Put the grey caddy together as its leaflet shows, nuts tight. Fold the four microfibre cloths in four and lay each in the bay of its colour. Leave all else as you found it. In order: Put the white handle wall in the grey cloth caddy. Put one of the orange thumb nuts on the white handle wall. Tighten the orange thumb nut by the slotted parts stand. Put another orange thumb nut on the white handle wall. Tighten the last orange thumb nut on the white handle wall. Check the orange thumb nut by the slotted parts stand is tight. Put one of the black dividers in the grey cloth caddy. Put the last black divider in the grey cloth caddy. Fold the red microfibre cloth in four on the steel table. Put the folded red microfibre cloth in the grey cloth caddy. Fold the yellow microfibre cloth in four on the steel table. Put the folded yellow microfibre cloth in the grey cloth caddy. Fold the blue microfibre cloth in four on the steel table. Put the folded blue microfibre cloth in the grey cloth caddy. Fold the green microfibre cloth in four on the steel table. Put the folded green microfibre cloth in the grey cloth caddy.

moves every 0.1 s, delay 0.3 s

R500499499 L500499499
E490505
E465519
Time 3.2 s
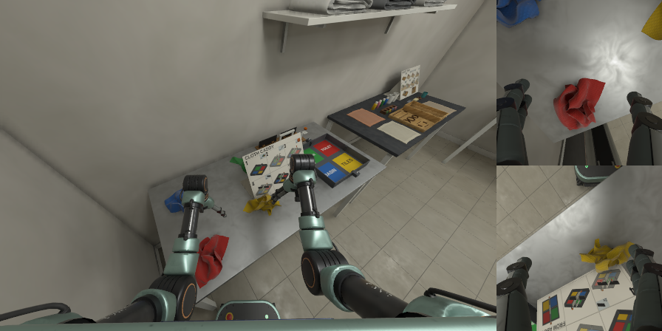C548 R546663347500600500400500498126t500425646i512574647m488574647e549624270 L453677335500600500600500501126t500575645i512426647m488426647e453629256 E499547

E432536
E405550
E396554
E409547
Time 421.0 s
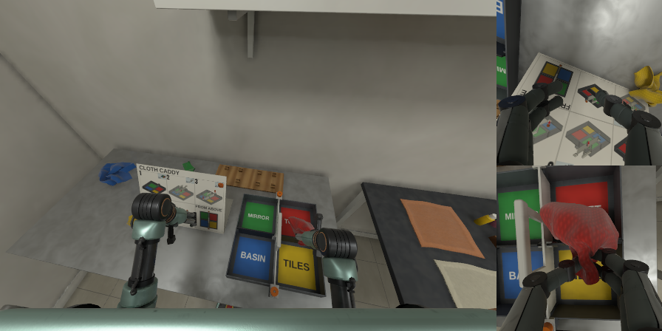C549 R554669300498594535598508484002t500499642i512518646m488519646e549626201 L437656311500598521402503483044t500531645i512470647m488470646e434633228 E500549

R504514521498500496500
R504512523497501495500
R503510521497501496500
R502507515498500497500
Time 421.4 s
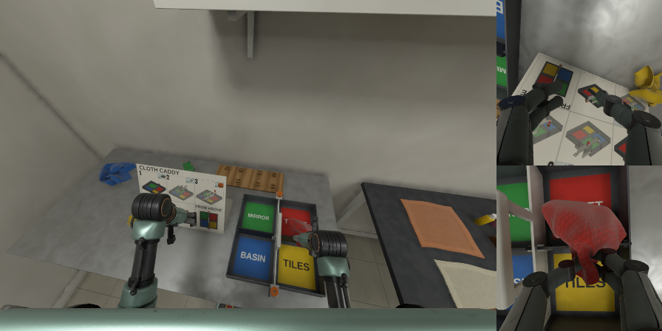C549 R555677305501594533599505483002t500499642i512518646m488519646e550628206 L437656311500598521402503483044t500531645i512470647m488470646e434633227 E500549

R502503507
R501500502
hold
hold
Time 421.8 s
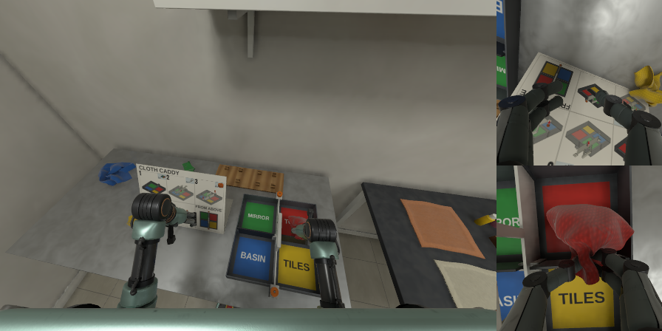C549 R556681311505595530599500483002t500499642i512518646m488519646e550630214 L437656311500598521402503483044t500531645i512470647m488470646e434633227 E500549

R501503505
R502506511
R504509517
R505511519500501500500
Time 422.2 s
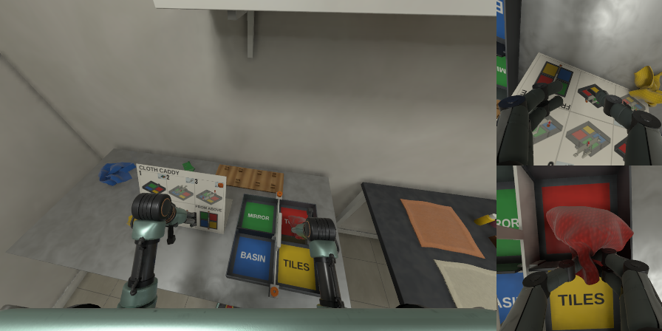C549 R556681312505595530599500483002t500499642i512518646m488519646e550631216 L437656311500598521402503483044t500531645i512470647m488470646e434633227 E500549

R504514518497501500500
R503516516494500501500
R503517514493500501500
R503516511492500502500
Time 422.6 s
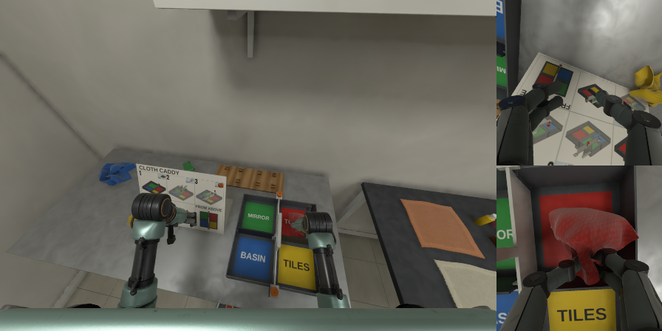C549 R558686320506596529598500482002t500499642i512518646m488519646e553632223 L437656311500598521402503483044t500531645i512470647m488470646e434633227 E500549

R501514506492500502500
R501511503492500502500
R500510501492500502500
R500509501491500501500
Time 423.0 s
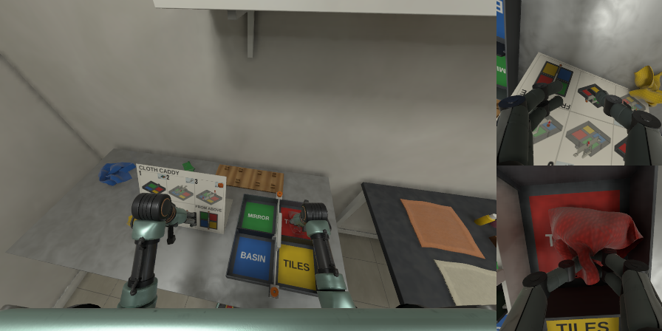C549 R559693324503598518598500482002t500499642i512518646m488519646e557633234 L437656311500598521402503483044t500531645i512470647m488470646e434633227 E500549

R501507501493500501500
R501505501495500501500
R501504499497500501500
hold
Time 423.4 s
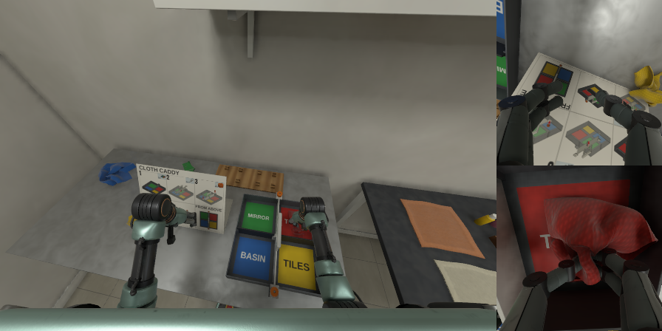C549 R559697325502600507598500482002t500499642i512518646m488519646e558633242 L437656311500598521402503483044t500531645i512470647m488470646e434633227 E500549

hold
hold
R500501499499500500500
R500503498498499500500
R500504498497499500500
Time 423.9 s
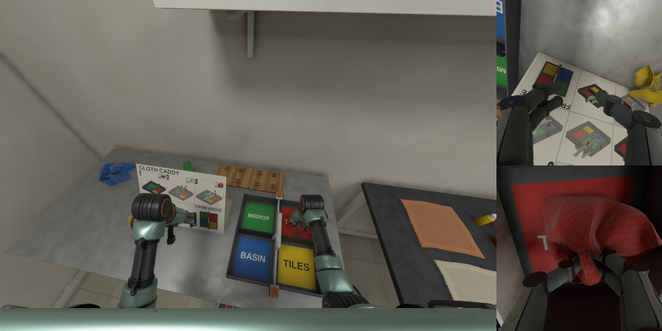C549 R559698325501600504598500482002t500499642i512518646m488519646e559632244 L437656311500598521402503483044t500531645i512470647m488470646e434633227 E500549

R500504498
hold
R500502497499500501500
hold
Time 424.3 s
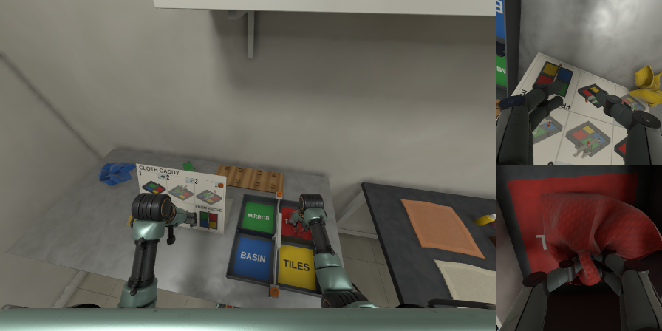C549 R559699325501600501599499483002t500499642i512518646m488519646e559632245 L437656311500598521402503483044t500531645i512470647m488470646e434633227 E500549

hold
hold
Rt500506497i500489497m500489497
Rt500492501i500496499m500495499
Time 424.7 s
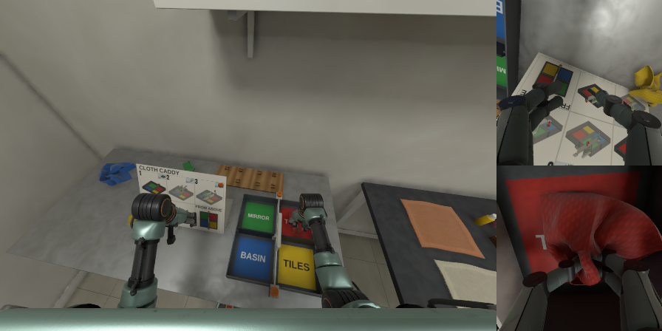C549 R559699325500600500599500483002t500499642i512518646m488519646e559632246 L437656311500598521402503483044t500531645i512470647m488470646e434633227 E500549

Rt500482504i500500501m500500501
Rt500481504i500501501m500501501
Rt500483503i500503501
Rt500488501m500503501
Ri500503501
Rt500492500i500507501m500507501
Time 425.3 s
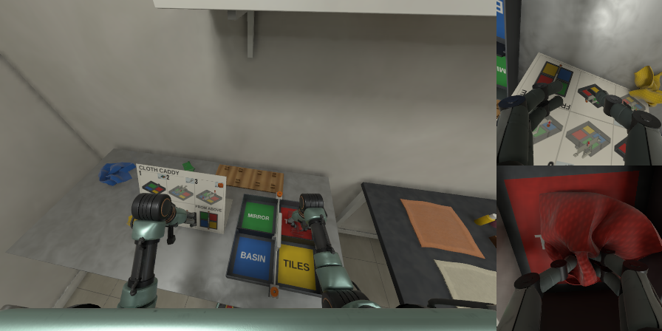C549 R559699325500600500599500483017t500483645i512517646m488517646e559632246 L437656311500598521402503483044t500531645i512470647m488470646e434633227 E500549

Ri500508501m500507501
Rt500494500i500512501m500511501
Rt500501500i500512501m500511501
Rt500499500i500515501m500514501
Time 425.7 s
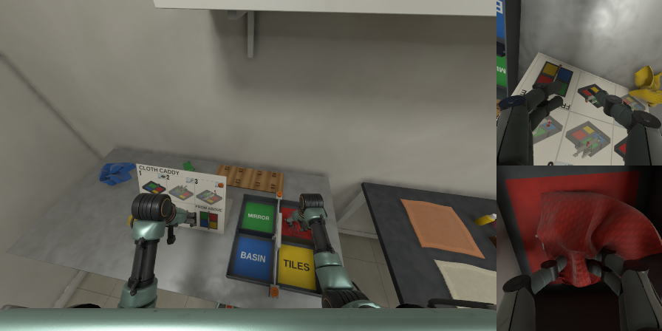C549 R559699325500600500599500483030t500472646i512519646m488519646e559632246 L437656311500598521402503483044t500531645i512470647m488470646e434633227 E500549

Ri500514501m500513501
Rt500499500i500513501m500512501
Ri500511501
Rt500497500i500513501m500511500
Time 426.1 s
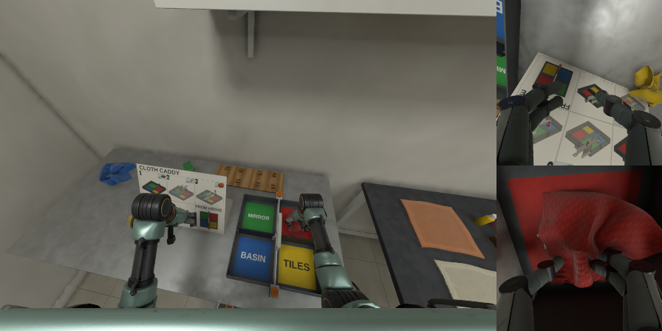C549 R559699325500600500599500483040t500470646i512527646m488527646e559632246 L438656311500598521402504483044t500531645i512470647m488470646e434633227 E500549

Ri500512501m500510500
Rt500495500i500514501m500512500
Rt500495500i500514501m500511500
Ri500513501
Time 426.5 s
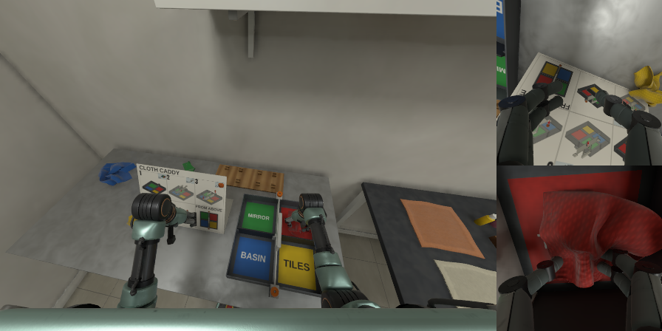C549 R559699325500600500599500483048t500468646i512533646m488534646e559632246 L438656311500598521402504483044t500531645i512470647m488470646e434633227 E500549

Rm500506500
R502503498t500495500i500513500m500507500
Ri500512500m500505500
Rt500495500i500510500
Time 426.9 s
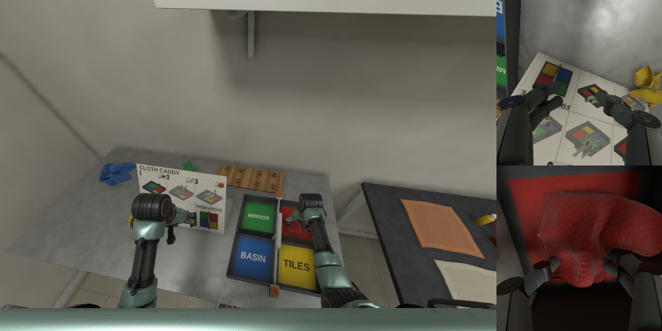C549 R559699325500600500599500483059t500464646i512539646m488542646e559632246 L438656311500598521402504483044t500531645i512470647m488470646e434633227 E500549

Ri500506500m500502501
Rt500505500i500499501m500498501
Rt500513498i500490500m500490500
Rt500521496i500483499m500483499
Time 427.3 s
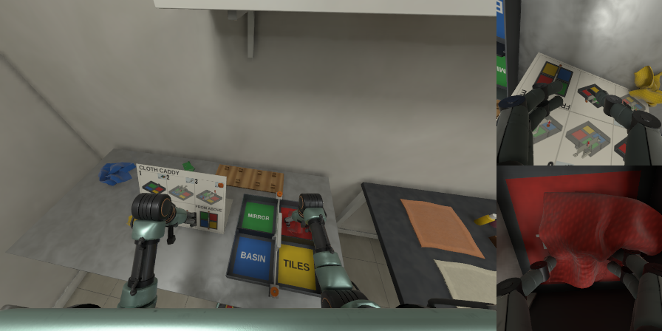C549 R559699325501600500599499483071t500459646i512548646m488547646e559632246 L437656311500598521402503483044t500531645i512470647m488470646e434633227 E500549

Rt500520495i500481498m500482498
Rt500511498i500485499m500486499
Rt500504501
Rt500499502
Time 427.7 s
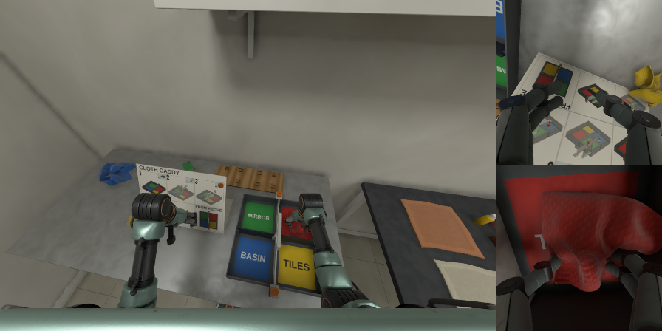C549 R559699325501600500599499483055t500470644i512543646m488542646e559632246 L437656311500598521402503483044t500531645i512470647m488470646e434633227 E500549

Rt500498502i500496501m500496501
Rm500497501
Rt500498502i500497501m500498501
R497494499t500498501
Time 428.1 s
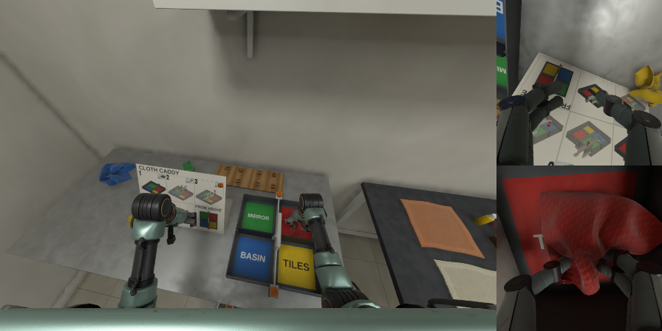C549 R559699325501600500599499483035t500480643i512532645m488531645e559632246 L437656311500598521402503483044t500531645i512470647m488470646e434633227 E500549

R497481499t500498501
R498472499501497501500t500499500m500498500
R499469498501493501500t500486500i500505500m500505500
R499475498501488500500t500481500i500511500m500512500
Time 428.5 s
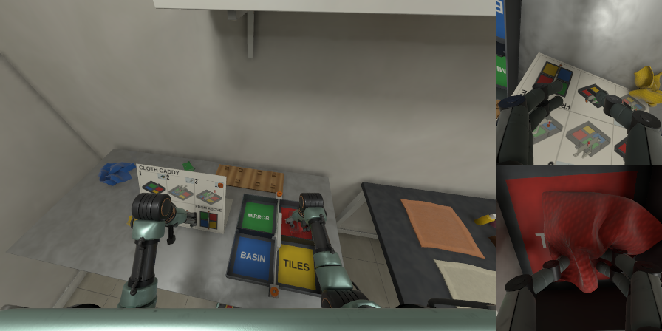C549 R558696325500600500599500483035t500478645i512530646m488530646e558632245 L437656311500598521402503483044t500531645i512470647m488470646e434633227 E500549

R500480500502485500500m500511500
R500484500502483499500t500491500
R500485500502482499500
R500486499502482499500
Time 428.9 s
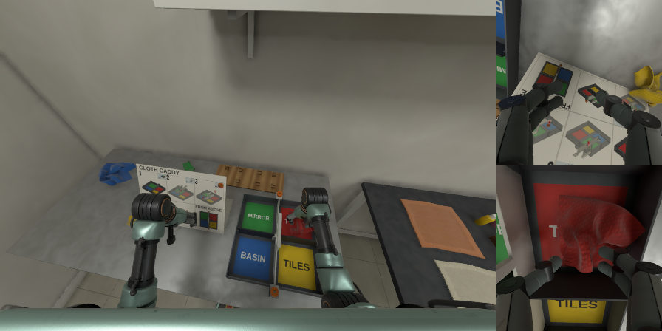C549 R558686325500600502600500497059t500462645i512538647m488538647e558632244 L437656311500598521402503483044t500531645i512470647m488470646e434633227 E500549

R500486499502482499500
R501486499501482499500
R500486500502482499500
R500486500502483499500
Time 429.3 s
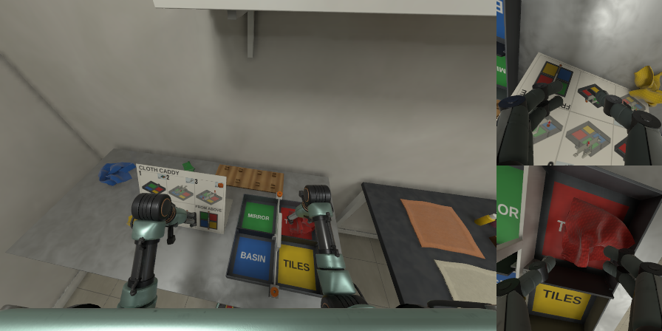C549 R558680325501600505597498523065t500459645i512540646m488541646e558632243 L437656311500598521402503483044t500531645i512470647m488470646e434633227 E500549

R500486499502483498500
R500487499501484499500
R500489499501487499500
R501493499501492500500
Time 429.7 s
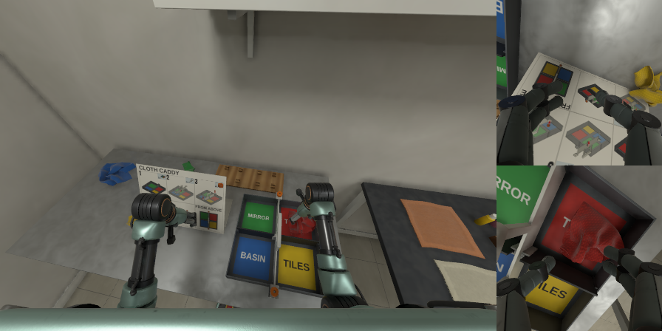C549 R558675325501600507590496543065t500458645i512540646m488541646e558633243 L437656311500598521402503483044t500531645i512470647m488470646e434633227 E500549

hold
R500499499
hold
hold
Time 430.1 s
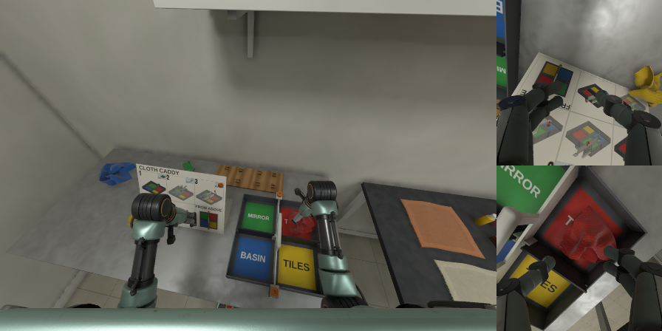C549 R558672325500600509582495557065t500458645i512540646m488541646e558633243 L437656311500598521402503483044t500531645i512470647m488470646e434633227 E500549

hold
R501501499500504500500t500505500i500495500m500495500
R502504498499509500500t500512500i500488500m500488500
R502506498499514500500t500512500i500488500m500488500
R502507498499516501500t500512500i500488500m500488500
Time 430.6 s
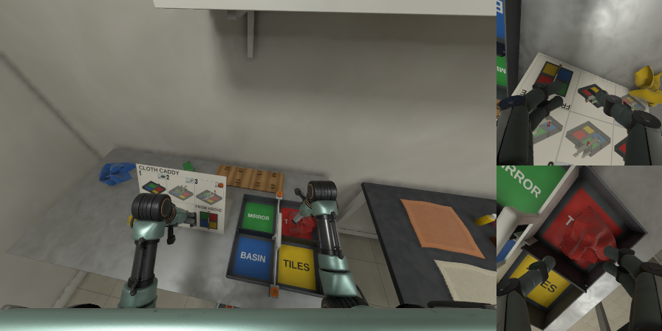C549 R558672325500600509582495557065t500459645i512540646m488541646e558633243 L437656311500598521402503483044t500531645i512470647m488470646e434633227 E500549

R502507497498517501500t500502500i500499500m500499500
R503508497498517501500t500508498i500493499m500493499
R502508498498517501500t500505500i500495500m500495500
R502508498499517501500t500504500i500495500m500495500
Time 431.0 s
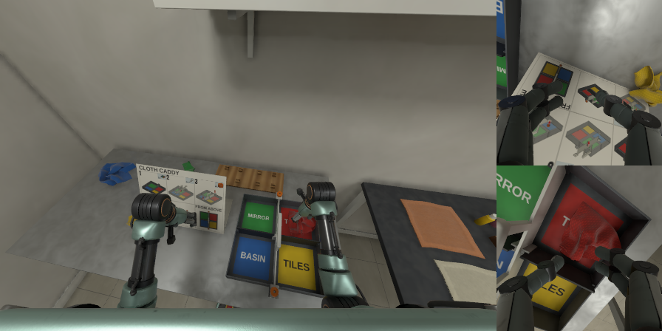C549 R559675324501600506593497537038t500472645i512527646m488527646e559633243 L437656311500598521402503483044t500531645i512470647m488470646e434633227 E500549

R502507498499517500500i500499500m500499500
R502508497498517500500t500509497i500493498m500493498
R502507497498517501500t500500501i500499500m500499500
R503508497499517501500t500505499i500495499m500495499
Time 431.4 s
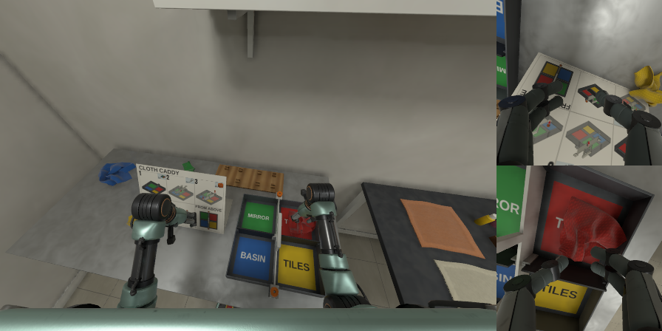C549 R560678324501600503599498513029t500477645i512523646m488523646e559632243 L437656311500598521402503483044t500531645i512470647m488470646e434633227 E500549

R503511497499516501500t500496502i500502501m500502501
R502514497499513501500
R501519497499508500500
R500521497
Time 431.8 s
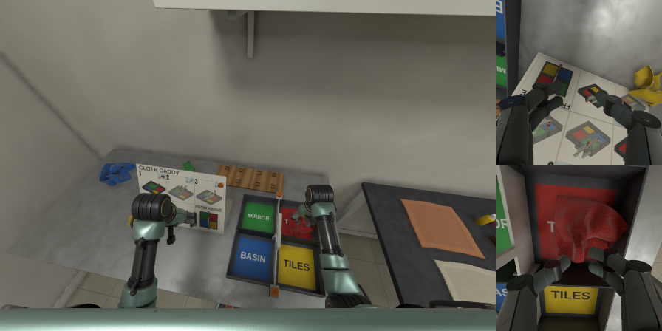C549 R561682323501600501599499490022t500480644i512519646m488520646e561632243 L437656311500598521402503483044t500531645i512470647m488470646e434633227 E500549

R499515497
hold
R500500499
hold
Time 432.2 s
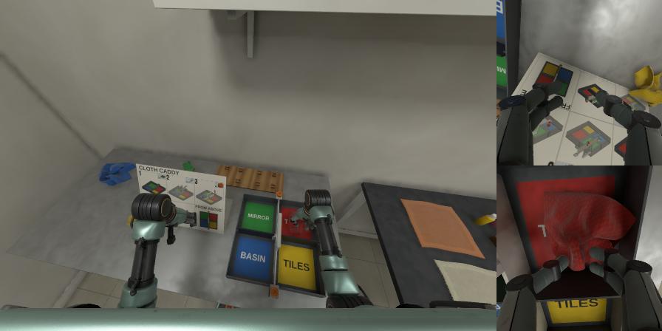C549 R561690322501600500598499483027t500477646i512521646m488522646e561633243 L437656311500598521402503483044t500531645i512470647m488470646e434633227 E500549

R500500499
R500505499
R500511499500500501500
R499514500
R500514500501500501500
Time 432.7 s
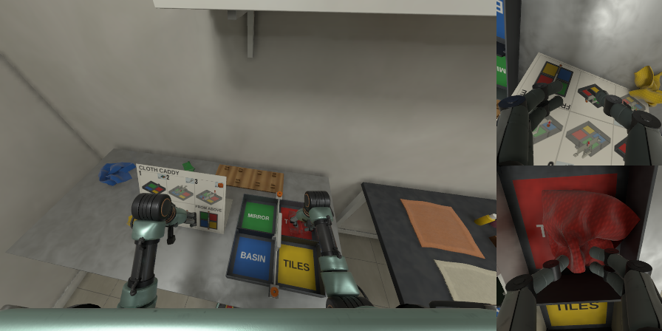C549 R561690322501600500598499483027t500477646i512521646m488522646e561633242 L437656311500598521402503483044t500531645i512470647m488470646e434633227 E500549

hold
R500503498
hold
hold
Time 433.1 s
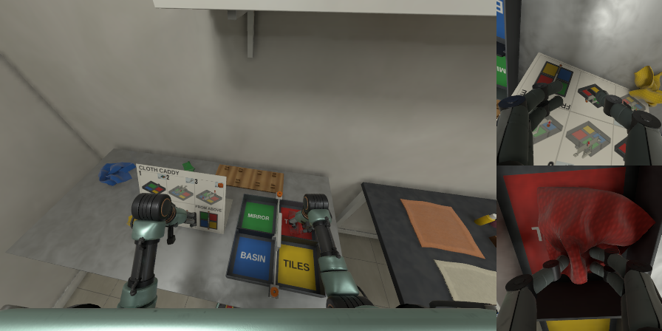C549 R561697322500600500599500483027t500477646i512521646m488522646e561633242 L437656311500598521402503483044t500531645i512470647m488470646e434633227 E500549

Rt500503500i500498500m500498500
Rt500505500i500496500m500496500
Rt500505500
Rt500505500i500496500m500496500
Rt500505500i500496500m500496500
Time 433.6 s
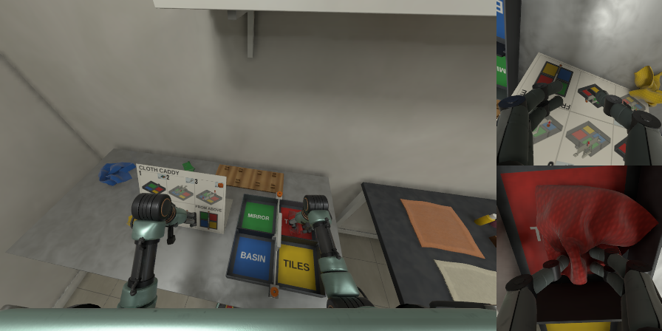C549 R561697322500600500599501483027t500478646i512521646m488522646e561633242 L437656311500598521402503483044t500531645i512470647m488470646e434633227 E500549

Rt500505500i500496500m500496500
Rt500506500i500495500m500496500
Rt500506500i500495500m500496500
Rt500506500i500495500m500496500
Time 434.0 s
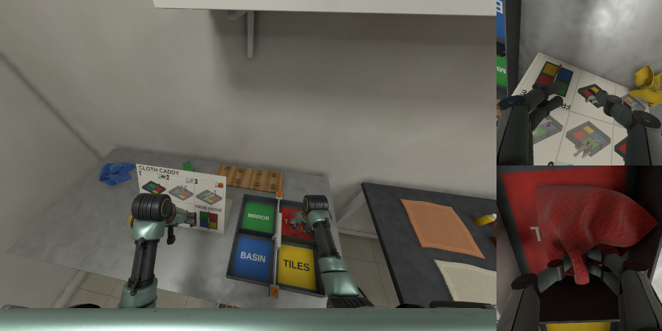C549 R561697322500600500599501483015t500485646i512516646m488516646e561633242 L437656311500598521402503483044t500531645i512470647m488470646e434633227 E500549

Rt500506499i500495500m500495500
Rt500507499i500494500m500495500
Rt500503499i500494500m500494500
Rt500502499i500493499m500493499
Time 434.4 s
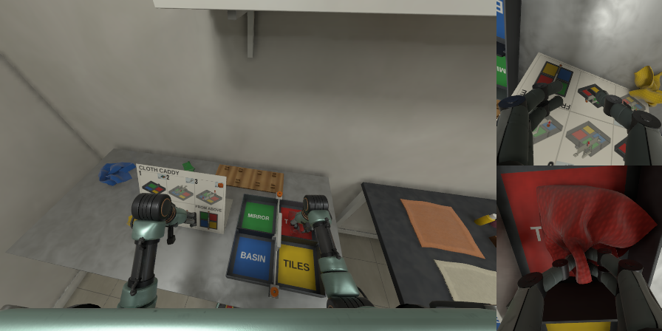C549 R561697322500600500599501483006t500490647i512512647m488513647e561633242 L437656311500598521402503483044t500531645i512470647m488470646e434633227 E500549

Ri500491499m500492499
Ri500491498m500491498
Ri500491498
Rt500507498i500495498m500495498
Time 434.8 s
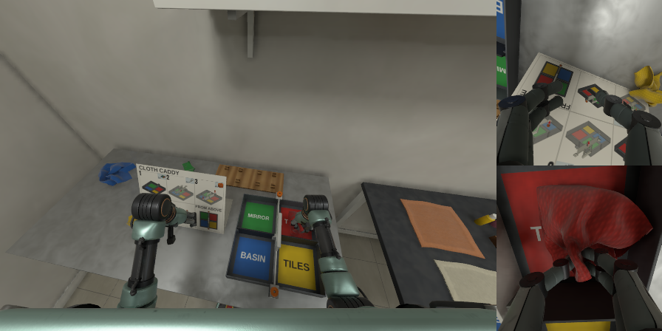C549 R561696322500600500599500483005t500488647i512509648m488511648e561633242 L437656311500598521402503483044t500531645i512470647m488470646e434633227 E500549

Rt500511496i500493497m500493497
Rt500514494i500490495m500491496
hold
hold
Rt500515493i500489495m500489495
Rt500521489i500484492m500484492
Rt500526486i500480490m500480490
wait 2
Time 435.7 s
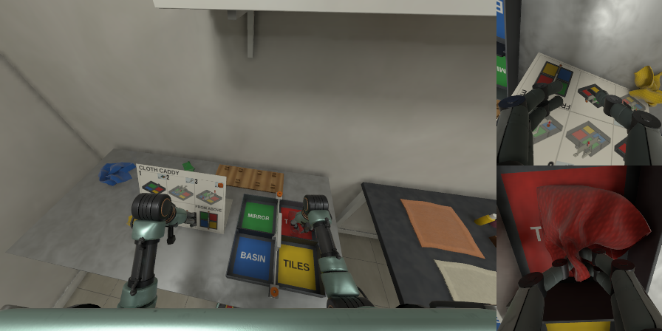C549 R561696322500600500599501483003t500488647i512507648m488509648e561633242 L437656311500598521402503483044t500531645i512470647m488470646e434633227 E500549

hold
R500492501
R500483502
R500474505
R500471505499500499500
R499469507
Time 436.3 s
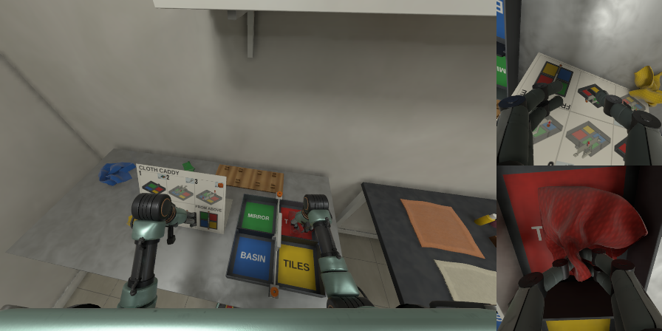C549 R561695322499600500599501483003t500488647i512507648m488509648e561633242 L437656311500598521402503483044t500531645i512470647m488470646e434633227 E500549

R499470508
R500470509
R501470509
R500469508503500500500
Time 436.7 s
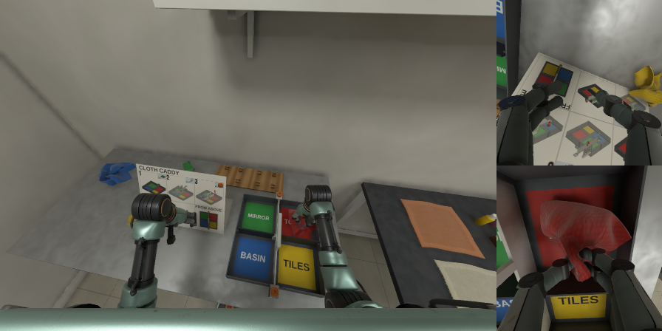C549 R561682326500600500599500483003t500488647i512507648m488509648e561632247 L437656311500598521402503483044t500531645i512470647m488470646e434633227 E500549

R500469507505500499500
R500470506507500499500
R500470507508500499500
R500470506509500499500
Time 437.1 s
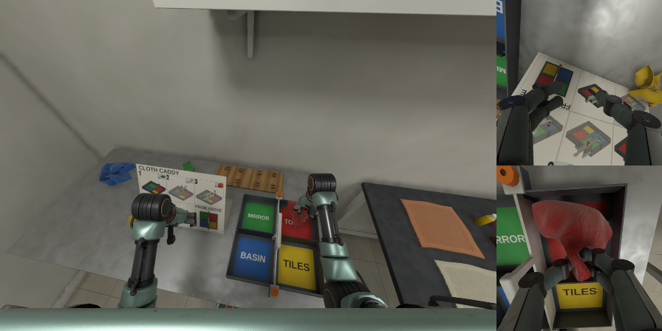C549 R561669329501600503598500483003t500488647i512507648m488509648e560631250 L437656311500598521402503483044t500531645i512470647m488470646e434633227 E500549

R500471506509500498500
R500475505507500498500
R500481504505500499500
R500489502503500500500
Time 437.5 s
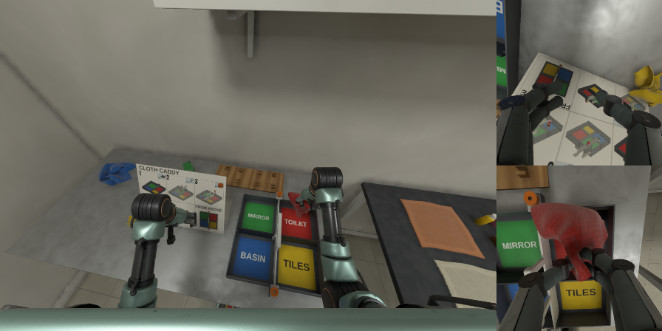C549 R561657333503599516598500483003t500488647i512507648m488509648e559631251 L437656311500598521402503483044t500531645i512470647m488470646e434633227 E500549

R501495500
hold
hold
hold
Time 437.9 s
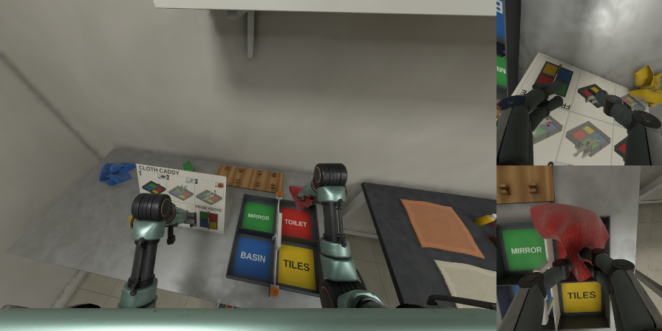C549 R561652334503598520598500483003t500488647i512507648m488509648e559631251 L437656311500598521402503483044t500531645i512470647m488470646e434633227 E500549

B498500500
B490502498
B477505496
B463507494
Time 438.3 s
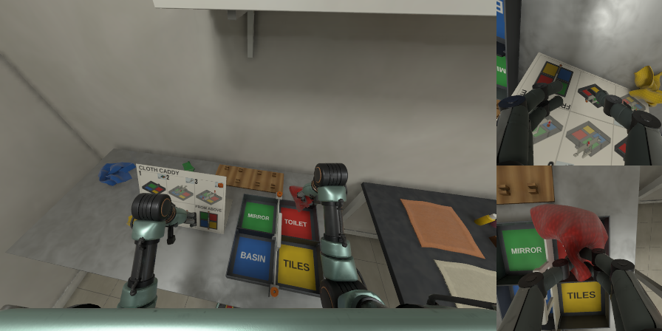C549 R561652334503598520598500483003t500488647i512507648m488509648e559631251 L437656311500598521402503483044t500531645i512470647m488470646e434633227 E500549

B452509493
B443511491
B437513490
R499500501 B434513489
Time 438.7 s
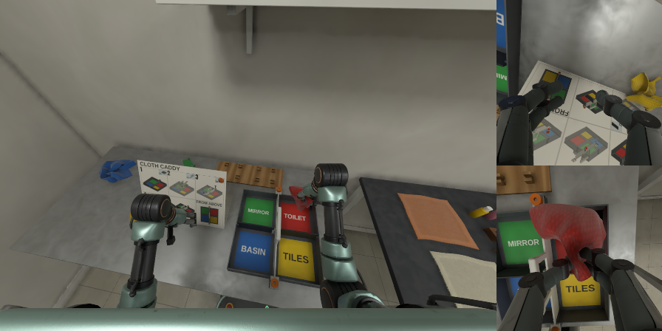C550 R561652333503598520598500483003t500488647i512507648m488509648e559631249 L437656309500598521402503483044t500531645i512470647m488470646e434632224 E500549

B434513489
B437512490
B442511491
B451509492
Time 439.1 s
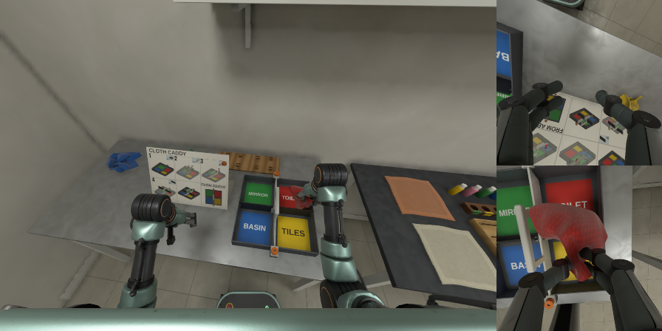C549 R561652334503598520598500483003t500488647i512507648m488509648e559631252 L437656311500598521402503483044t500531645i512470647m488470646e434633227 E500549

B461508493
B473506495
B487503498
B497502500
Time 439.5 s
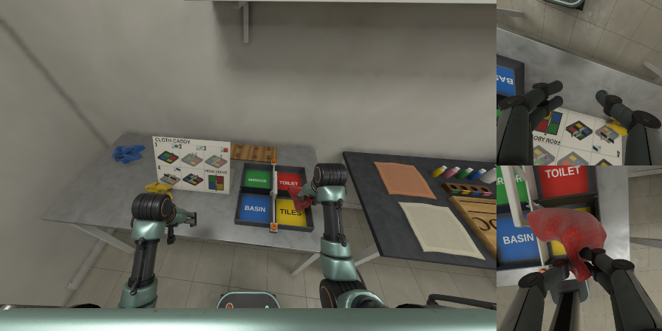C549 R561652335503598521598500483003t500488647i512507648m488509648e559631253 L437656312500598521402504483044t500531645i512470647m488470646e434633229 E500549

B502505500
B502511499
B501517499
B501523499
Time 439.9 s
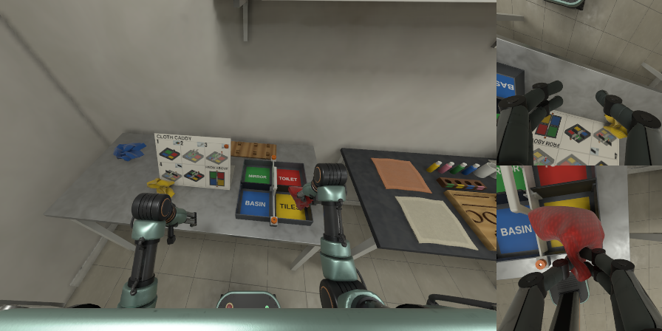C549 R561652334503598520598500483003t500488647i512507648m488509648e558631252 L437656311500598521402503483044t500531645i512470647m488470646e434633227 E500549

B502529498
B503535497
B503538498
B503543498
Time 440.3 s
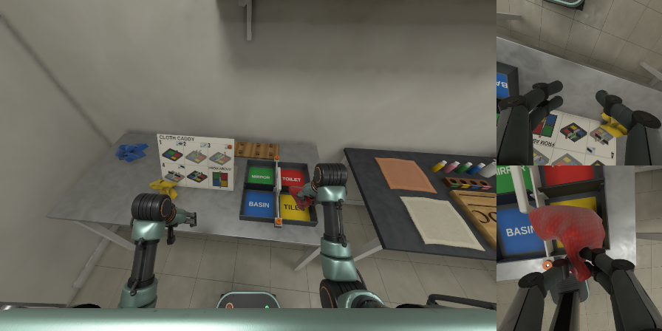C549 R560652334503598520598500483003t500488647i512507648m488509648e558631252 L437656311499598521402503483044t500531645i512470647m488470646e433633227 E500549

B504548497
B505553496
B505556496
B505560497
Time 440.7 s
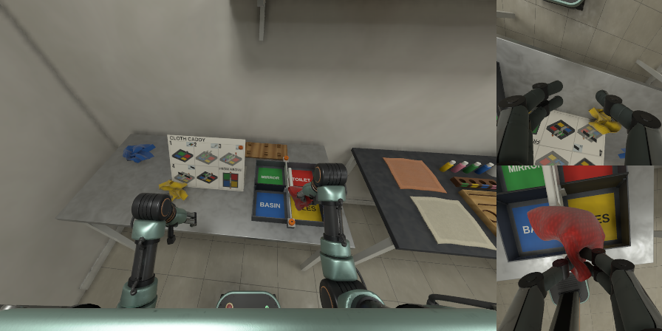C549 R560653334503598520598500483003t500488647i512507648m488509648e560631251 L437656311499598521402503483044t500531645i512470647m488470646e436633226 E500549

B505565496
B505567496
B506569496
B506572496
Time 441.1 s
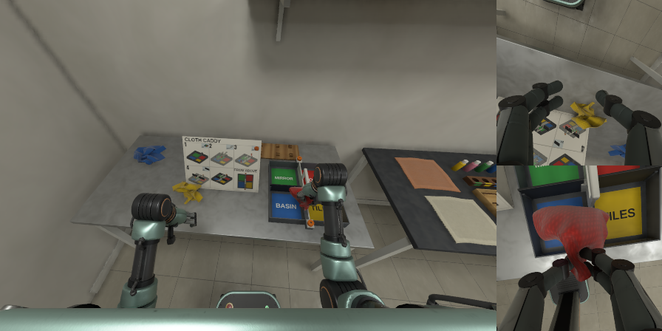C549 R560652334503598520598500483003t500488647i512507648m488509648e558631251 L437656311500598521402503483044t500531645i512470647m488470646e433633227 E500549

B506575495
B506577495
B507578495
B507578495
